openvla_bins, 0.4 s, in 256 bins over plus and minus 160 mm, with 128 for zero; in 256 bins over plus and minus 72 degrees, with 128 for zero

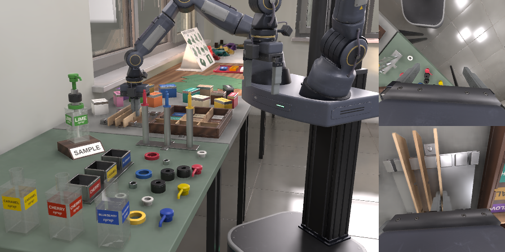R -220 -53 1755, 0 96 29, 97 7 -25, 4. L 195 -110 1162, 0 96 29, 49 26 -84, 110. Base. Camera 495, 0 -96 -29

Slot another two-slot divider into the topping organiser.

132 89 114 128 131 129 0 128 128 128 128 128 128 255 128 128 128
